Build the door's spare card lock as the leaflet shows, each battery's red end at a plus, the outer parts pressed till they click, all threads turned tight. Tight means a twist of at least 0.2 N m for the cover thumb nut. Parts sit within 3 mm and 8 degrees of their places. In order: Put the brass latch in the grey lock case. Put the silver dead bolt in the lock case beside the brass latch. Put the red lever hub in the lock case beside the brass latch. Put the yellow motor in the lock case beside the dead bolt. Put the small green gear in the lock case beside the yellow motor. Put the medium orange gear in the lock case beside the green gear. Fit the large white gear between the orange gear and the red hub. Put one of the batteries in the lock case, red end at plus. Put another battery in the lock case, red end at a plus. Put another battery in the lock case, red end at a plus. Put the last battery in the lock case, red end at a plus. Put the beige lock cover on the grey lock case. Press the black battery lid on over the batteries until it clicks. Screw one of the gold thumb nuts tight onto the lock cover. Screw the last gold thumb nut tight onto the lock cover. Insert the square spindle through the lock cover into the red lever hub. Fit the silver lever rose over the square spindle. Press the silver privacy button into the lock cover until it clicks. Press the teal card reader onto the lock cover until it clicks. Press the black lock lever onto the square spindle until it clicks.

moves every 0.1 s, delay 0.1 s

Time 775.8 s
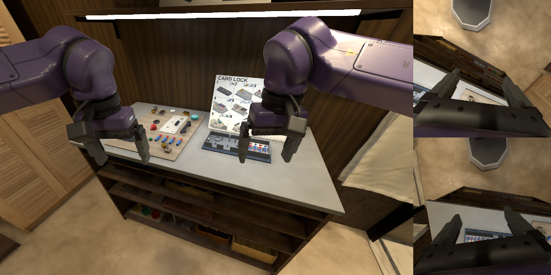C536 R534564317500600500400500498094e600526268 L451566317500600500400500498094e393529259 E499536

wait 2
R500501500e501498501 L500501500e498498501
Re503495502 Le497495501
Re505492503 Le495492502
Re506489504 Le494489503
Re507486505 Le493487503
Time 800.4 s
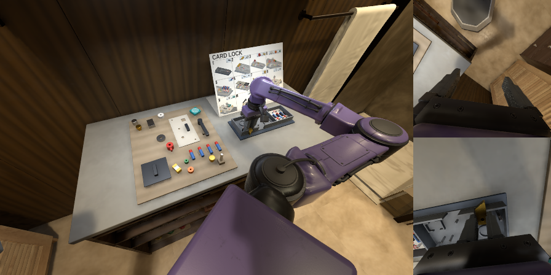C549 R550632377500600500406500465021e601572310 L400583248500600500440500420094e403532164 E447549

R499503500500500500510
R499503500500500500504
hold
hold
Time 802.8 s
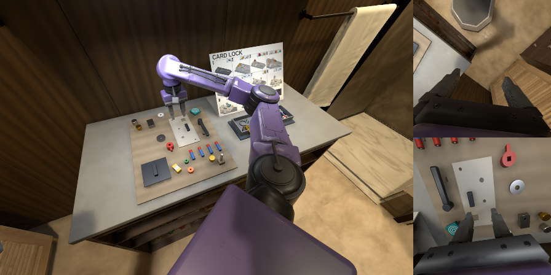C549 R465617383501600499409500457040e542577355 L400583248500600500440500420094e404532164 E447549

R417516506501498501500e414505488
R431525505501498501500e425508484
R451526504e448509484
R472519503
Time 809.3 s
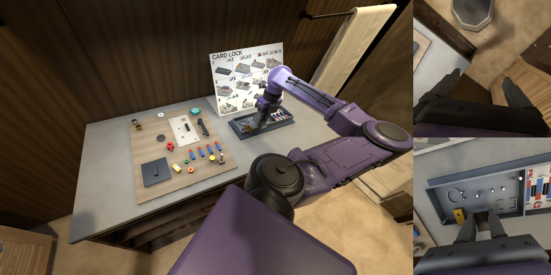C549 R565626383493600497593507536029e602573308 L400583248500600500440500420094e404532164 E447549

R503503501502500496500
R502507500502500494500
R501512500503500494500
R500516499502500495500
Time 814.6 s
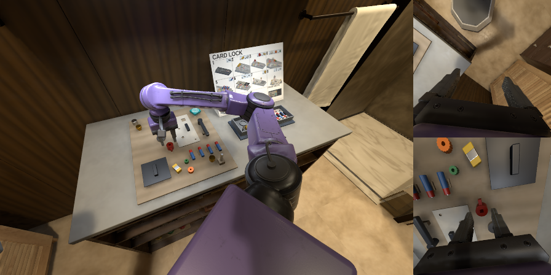C549 R461627352500600500408500461040e544584355 L400583248500600500440500420094e404532164 E447549

R501522499
R500514500
hold
hold
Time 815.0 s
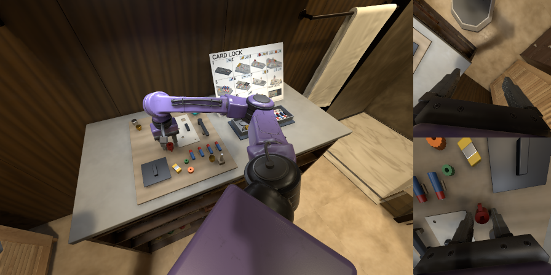C550 R461632351500600500408500461040e544585354 L400583248500600500440500420094e404532164 E447549

R500500500500500500460
hold
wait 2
R501498500501499500500
R505488502501496500500
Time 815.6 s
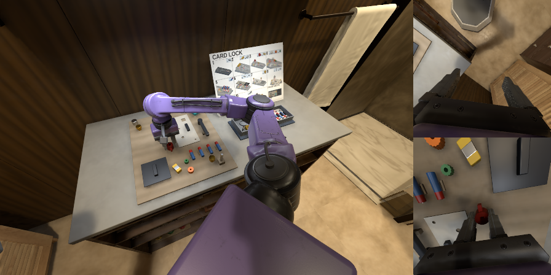C549 R461633352500600499408500461029e544585354 L400583248500600500440500420094e404532164 E447549

R513476505500491500500
R531470513500482500500
R549472521499474500500
R566479529500466500500
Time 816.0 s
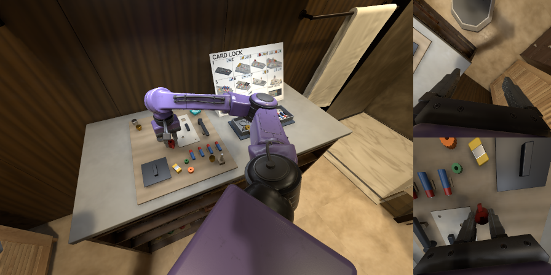C549 R464627353500600500411500454029e548583354 L400583248500600500440500420094e404532164 E447549

R576486533500461499500
R581492534500458499500
R583496535500458499500e565468460
R583498535500458499500
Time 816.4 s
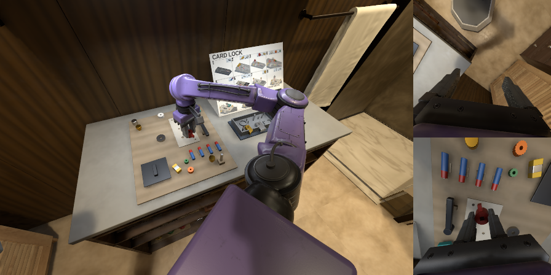C550 R488622363500600500439500421029e573573344 L400583248500600500440500420094e403532164 E447549

R584499535500458499500
R583499536500457500500
R583500536500457500500
R582502535500457500500
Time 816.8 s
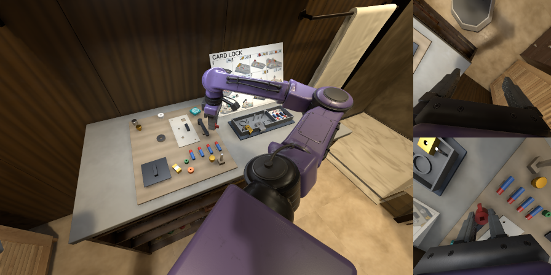C549 R511622373500600500474500403029e585566334 L400583248500600500440500420094e403532164 E447549

R581504534501458499500
R573508530501462499500
R562511526500467499500
R541510517500477500500
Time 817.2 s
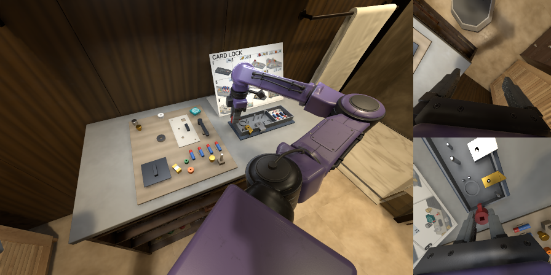C549 R536623384500600500518500402029e594565323 L400583248500600500440500420094e403532164 E447549

hold
hold
hold
R500500500
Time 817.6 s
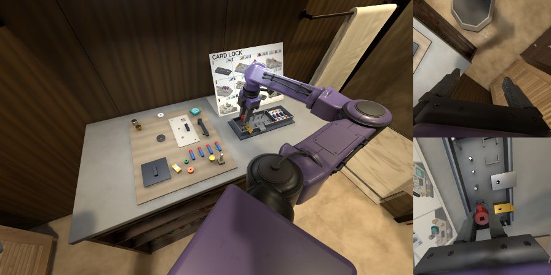C550 R546625388500600500537500407029e596567320 L400583248500600500440500420094e403532164 E447549

hold
hold
R500507500500501499500
R500513500
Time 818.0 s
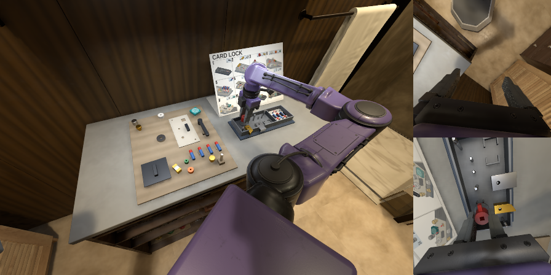C550 R546626388500600500537500407029e595567320 L400583248500600500440500420094e403532164 E447549

R499517500
R499516500
R500511500
hold
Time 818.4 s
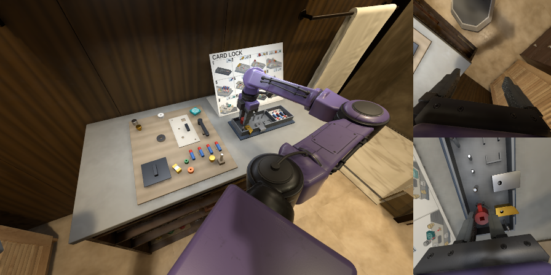C550 R546630388501600500537499407029e595568321 L400583248500600500440500420094e403532164 E447549

hold
hold
hold
R500501500500500500510
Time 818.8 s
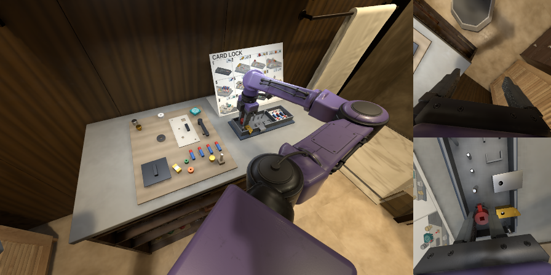C549 R546631388501600500536500407029e595568321 L400583248500600500440500420094e403532164 E447549

R500501500500500500505
hold
hold
hold
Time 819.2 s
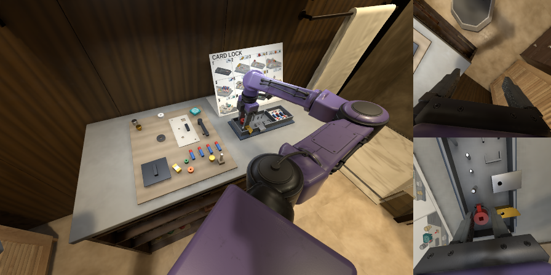C549 R546631388501600500537500407038e595568321 L400583248500600500440500420094e403532164 E447549

hold
R500498501
R500487500
R497475498500501500500
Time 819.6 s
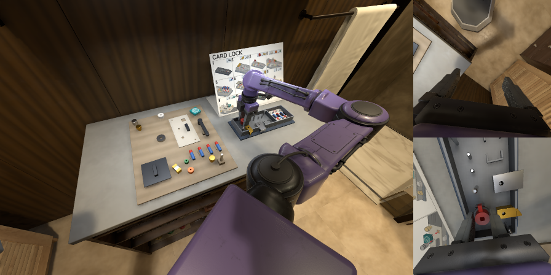C550 R546631388501600500537500407034e595568321 L400583248500600500440500420094e403532164 E447549

R484472490500506500500
R467476481500513500493
R449484469500520500500
R437490461500524500500
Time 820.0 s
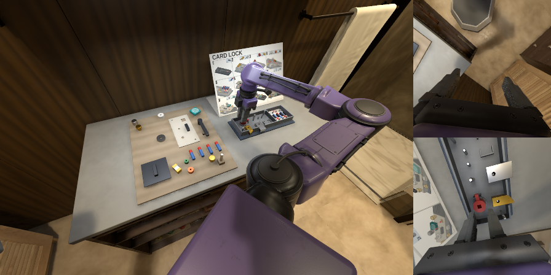C549 R541624385501600500530500404027e595566321 L400583248500600500440500420094e403532164 E447549

R431494454500527500500
R429497450500528500500
R429499448500529501500
R430500446500529501500
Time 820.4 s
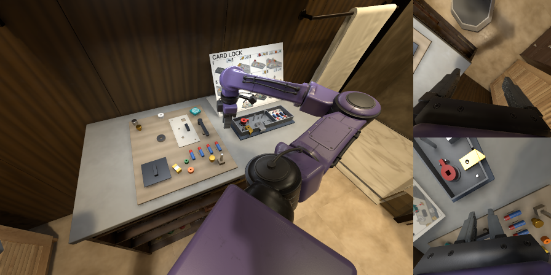C549 R520622372501600500502500400027e591565326 L400583248500600500440500420094e403532164 E447549

R432500443499529501500
R434501441499529501500
R436501439499529501500
R437502438500530500500
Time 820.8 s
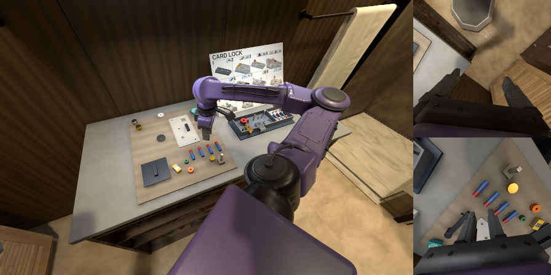C549 R499622354501600500471500404027e582568336 L400583248500600500440500420094e403532164 E447549

R439503437500529500500
R442506438500529500500e430538534
R450512443500526501500
R460516452500523501500
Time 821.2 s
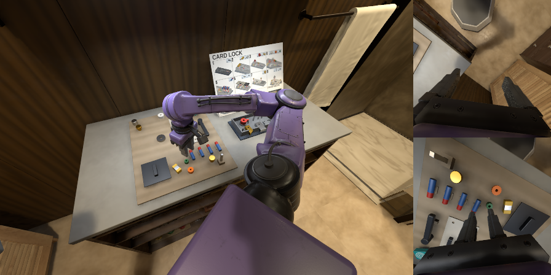C549 R478624333501600500441501419027e559581351 L400583248500600500440500420094e404532164 E447549

R474514468500516501500
R487508482
hold
hold
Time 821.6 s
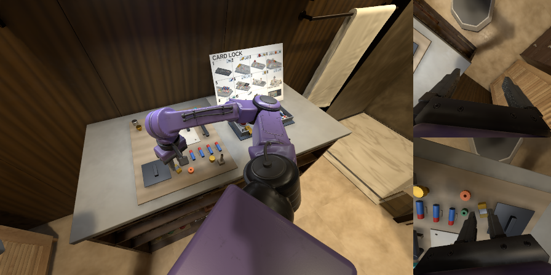C549 R472627325501600500431501428027e550585353 L400584248500600500440500420094e404532164 E447549

R500500500
hold
R500505500500501500500
R500512500500503500500
R501518499
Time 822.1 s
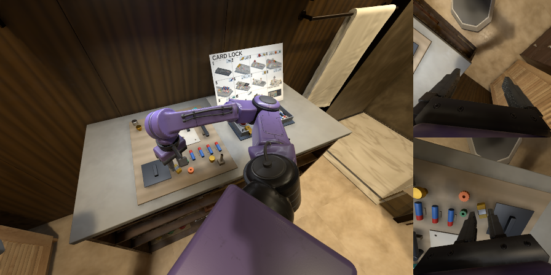C549 R471628325500600500430500429027e549585353 L400584248500600500440500420094e403532164 E447549

R501519499
R500515500
hold
hold
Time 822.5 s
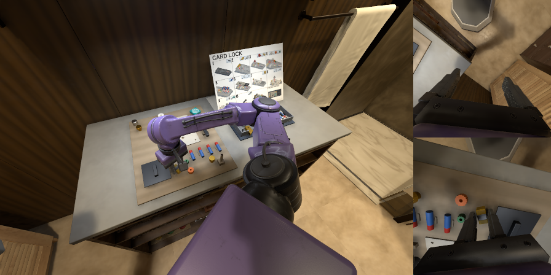C549 R472634325501600500429500430027e550587353 L400584248500600500440500420094e403532164 E447549

hold
R500500500500501500473
hold
hold
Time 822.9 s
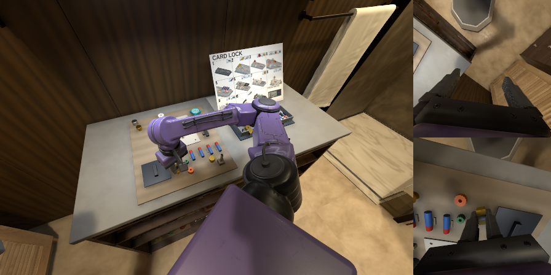C549 R471634325501600500428500430019e550587353 L400584248500600500440500420094e403532164 E447549

hold
R501493501500499500500
R503480504500497501500
R511469514500493501500e514486498
R523464529500488500500e533479494
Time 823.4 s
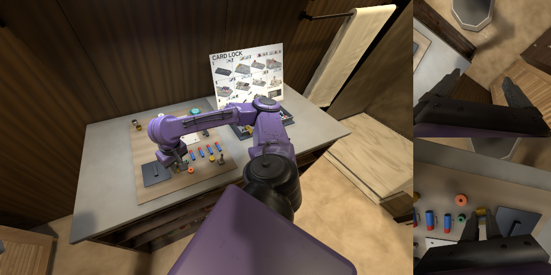C550 R472631325500600500429500430019e551585353 L400584248500600500440500420094e403532164 E447549

R536468543500483500500
R547475555500480499500
R555483560500479499500
R560491561500478499500
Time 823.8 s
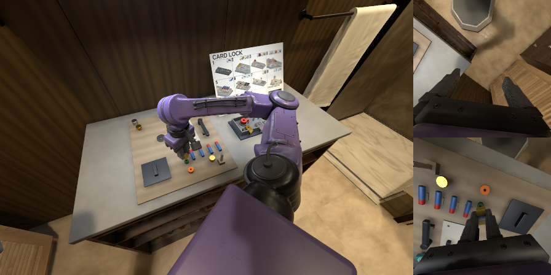C549 R482621338500600500442500418019e568575347 L400583248500600500440500420094e404532164 E447549

R563496559500478500500
R566499557500478500500
R568499554500477500500
R571499552501477500500
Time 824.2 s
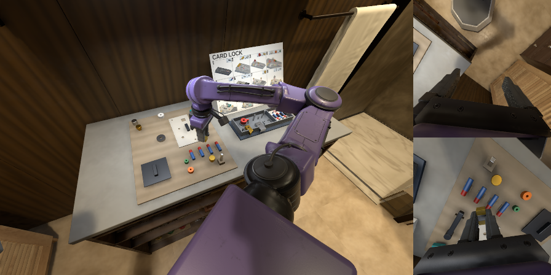C549 R499619354500600499460499408019e581568338 L400583248500600500440500420094e404532164 E447549

R573499549501477500500
R575500545501477499500
R577500542500477499500
R578500538500477499500
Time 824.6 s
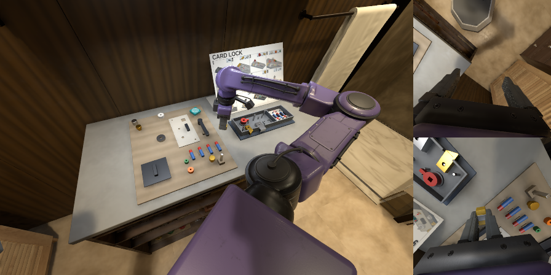C549 R524619372499600500486500401019e594565322 L400583248500600500440500420094e403532164 E447549

R580500535500477499500
R581501532500477500500
R582503528501477500500
R582506525501478500500
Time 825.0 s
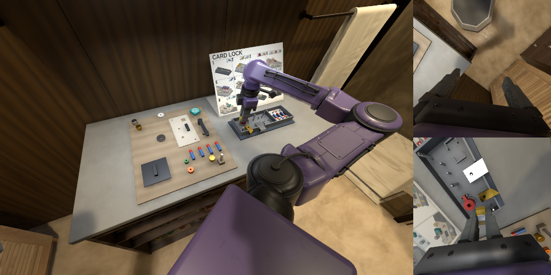C549 R549619383499600499510499400019e599567314 L400583248500600500440500420094e403532164 E447549

R576512520501479499500
R566518516500481499500
R548518510500485499500
R529513506
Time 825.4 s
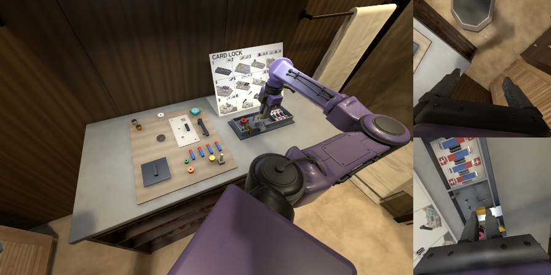C549 R572623389499600500531500405019e601572310 L400583248500600500440500420094e403532164 E447549

hold
hold
hold
hold
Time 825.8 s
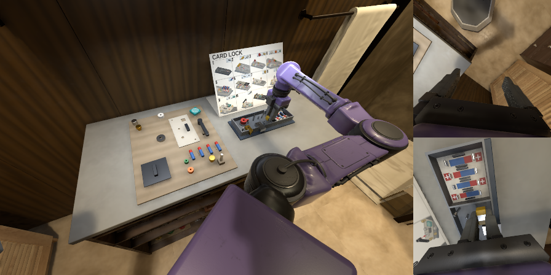C549 R577626390500600500537500407019e601573309 L400583248500600500440500420094e403532164 E447549

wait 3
R499499500
hold
hold
R500503500497499495500
R500507499494499492500
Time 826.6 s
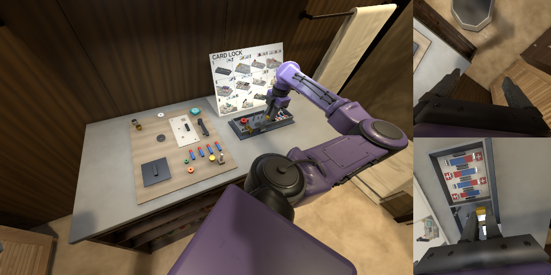C549 R577625390500600500537500407019e601573309 L400583248500600500440500420094e403532164 E447549

R500512499493499491500
R500514500
R500512500
R500508500
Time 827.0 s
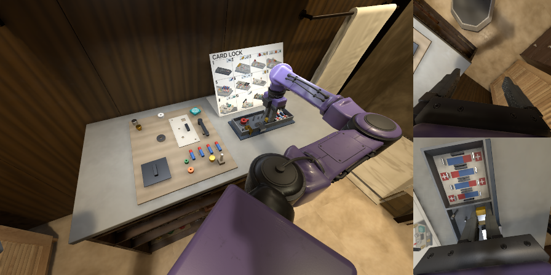C550 R577629390508599493537491408019e600571313 L400583248500600500440500420094e404532164 E447549

R497504501
R494502502
R494501502502500502500
R496502502504500505500
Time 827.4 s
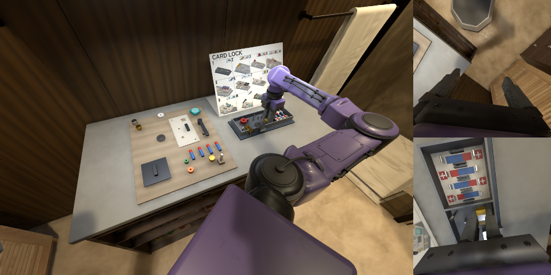C549 R577630390509599493537490408019e599572315 L400583248500600500440500420094e403532164 E447549

R498504501506499508500
R501505500506499508500
R500505500504499506500
hold
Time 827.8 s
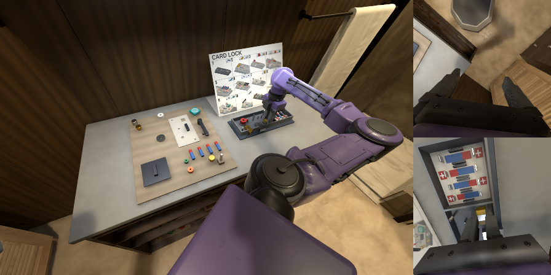C549 R577632390502600499538499407019e601574311 L400583248500600500440500420094e403532164 E447549

hold
R500500500
hold
hold
R499500501500500500510
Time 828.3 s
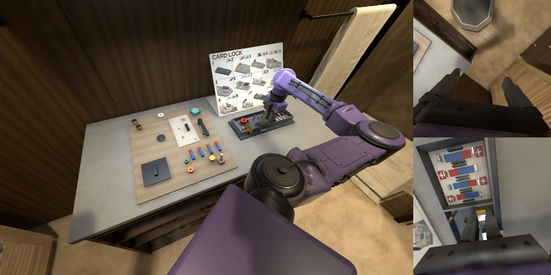C549 R577632390500600500538500407019e601574310 L400583248500600500440500420094e403532164 E447549

R499500501500500500505
hold
hold
R501493499
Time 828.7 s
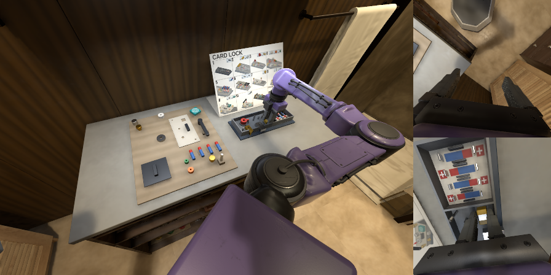C550 R577632390500600500538500407024e601574310 L400583248500600500440500420094e404532164 E447549

R500480499
R492470497
R476467494
R456472488500500500503
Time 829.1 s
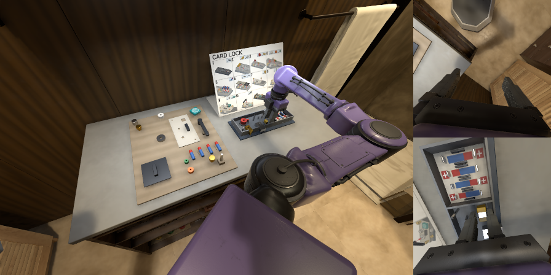C550 R576626390500600500538500407024e601572310 L400583248500600500440500420094e403532164 E447549

R436479482
R424486475
R418492471e492494517
R416496466
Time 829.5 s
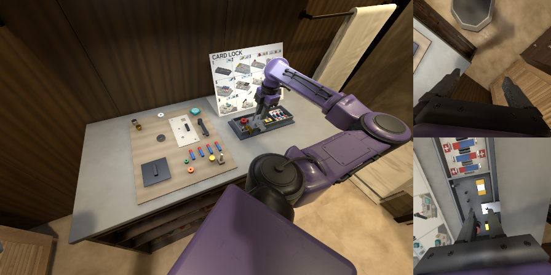C549 R557619384501600500538500407027e600568313 L400583248500600500440500420094e403532164 E447549

R416499463
R417500460
R418501457
R420500453
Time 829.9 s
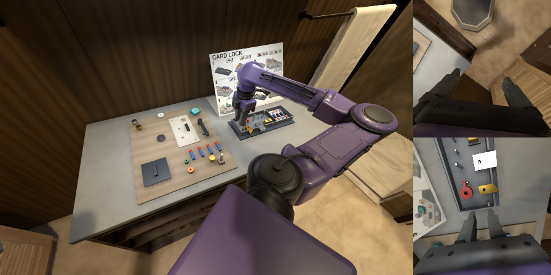C549 R535619375501600500538500407027e596568319 L400583248500600500440500420094e403532164 E447549

R423500450
R425501447
R427501445
R429504442
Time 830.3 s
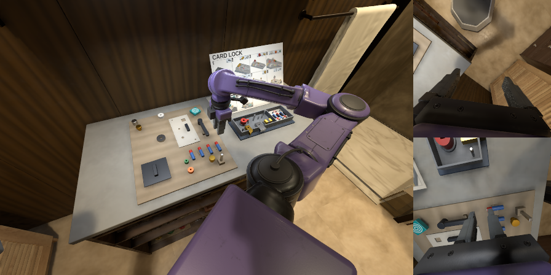C549 R508619358501600500538500407027e585569334 L400583248500600500440500420094e403532164 E447549

R432508440
R439515443500501501500
R449522450
R464522463
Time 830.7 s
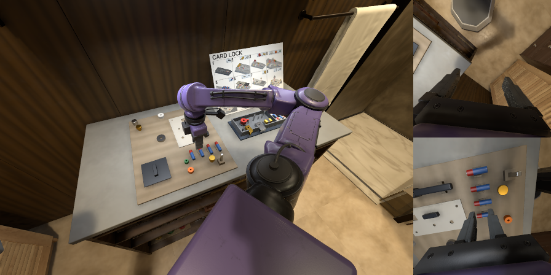C549 R487622341501600500537500407027e568575347 L400583248500600500440500420094e404532164 E447549

R479516478
hold
R497503497
hold
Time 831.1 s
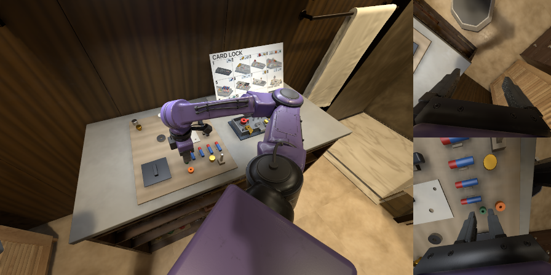C549 R480627333500600500537500407027e562577350 L400583248500600500440500420094e404532164 E447549

hold
hold
hold
R500510500
R501519500
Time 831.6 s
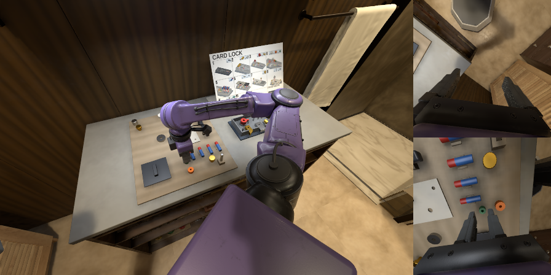C549 R480627333500600500537500407027e562577350 L400583248500600500440500420094e403532164 E447549

R501524499
R501521500
R500513500
hold
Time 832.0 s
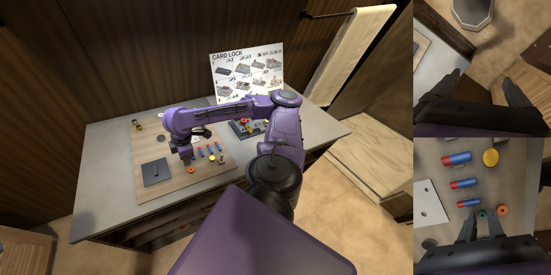C550 R480634333500600500537500407027e562578350 L400583248500600500440500420094e403532164 E447549

hold
R500500499500500500473
hold
hold
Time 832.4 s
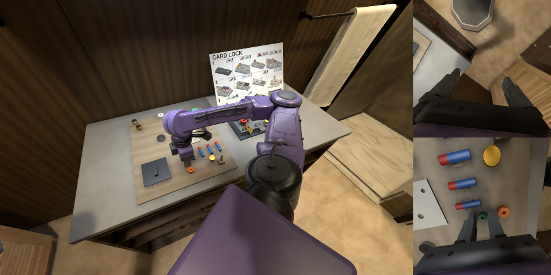C549 R480635333500600500537500407016e562578350 L400583248500600500440500420094e403532164 E447549

R500500500
R500498501
R501486503
R504473507
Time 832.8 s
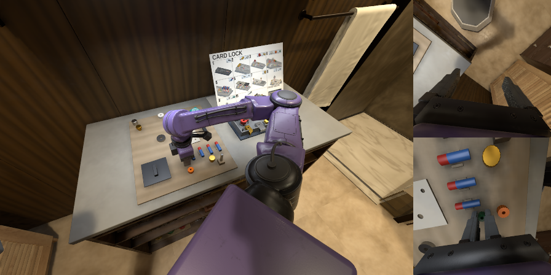C549 R480634333500600500537500407016e562578350 L400583248500600500440500420094e403532164 E447549

R512462521
R523460536
R537465550
R548473557
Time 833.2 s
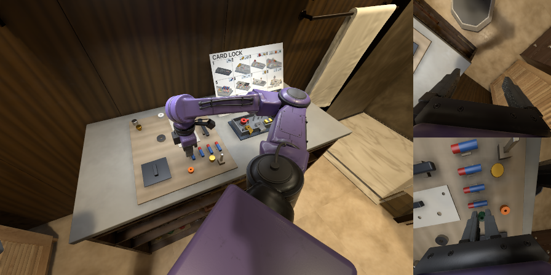C549 R485622342500600500537500407016e569574347 L400583248500600500440500420094e404532164 E447549

R559484558e549484464
R565491556e548483460
R571497551
R574499547
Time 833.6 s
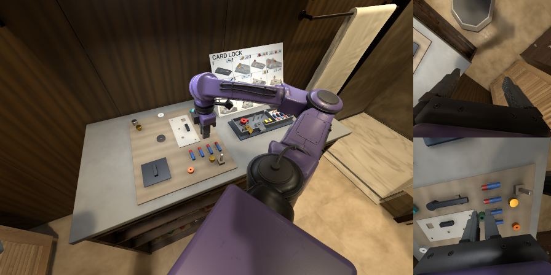C549 R501618357500600499537500407016e581571338 L400583248500600500440500420094e403532164 E447549

R577499543
R578500541
R580500539
R580500538
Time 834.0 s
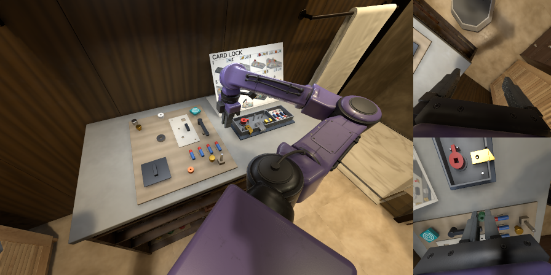C549 R528618373500600500537500407016e595567322 L400583248500600500440500420094e403532164 E447549

R579500538
R578501540
R576503543
R572505545
